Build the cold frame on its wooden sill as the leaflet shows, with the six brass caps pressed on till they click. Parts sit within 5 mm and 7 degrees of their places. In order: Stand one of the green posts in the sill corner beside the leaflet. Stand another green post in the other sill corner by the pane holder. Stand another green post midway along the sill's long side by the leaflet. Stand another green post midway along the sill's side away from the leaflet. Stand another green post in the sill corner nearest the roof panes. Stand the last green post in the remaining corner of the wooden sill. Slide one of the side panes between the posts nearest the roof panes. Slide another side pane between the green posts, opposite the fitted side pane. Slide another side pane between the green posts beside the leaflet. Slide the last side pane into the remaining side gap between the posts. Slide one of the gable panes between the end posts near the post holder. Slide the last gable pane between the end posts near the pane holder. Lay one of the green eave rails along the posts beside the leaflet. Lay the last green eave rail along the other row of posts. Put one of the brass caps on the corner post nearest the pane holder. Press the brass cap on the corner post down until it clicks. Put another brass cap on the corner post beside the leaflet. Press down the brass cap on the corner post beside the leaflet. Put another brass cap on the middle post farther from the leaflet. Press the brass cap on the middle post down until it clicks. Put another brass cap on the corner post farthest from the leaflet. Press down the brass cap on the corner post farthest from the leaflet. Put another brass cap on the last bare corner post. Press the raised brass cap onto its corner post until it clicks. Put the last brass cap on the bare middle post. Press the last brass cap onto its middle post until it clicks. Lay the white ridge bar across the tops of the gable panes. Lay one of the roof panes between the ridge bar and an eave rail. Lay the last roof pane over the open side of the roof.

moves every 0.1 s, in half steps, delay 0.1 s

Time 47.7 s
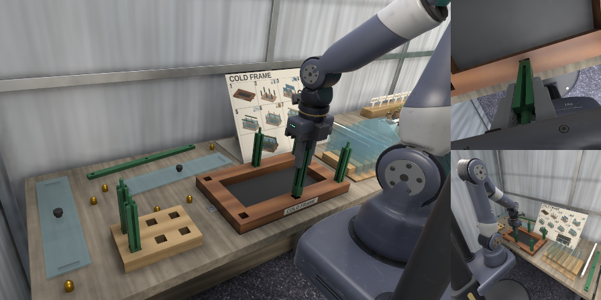C527 R556592418500600500586500551020e592472373

R502526501
R502530501
R502528501
R502520501
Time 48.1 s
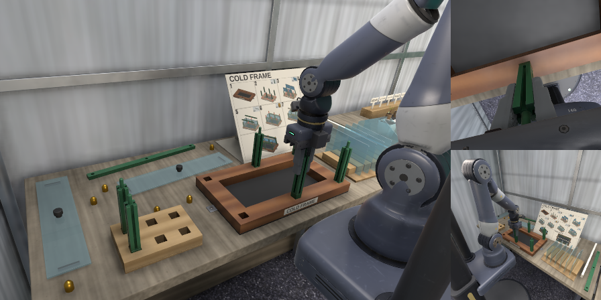C527 R556598418499600500586501551020e588473378

R502510501
hold
hold
R502500501501500498516
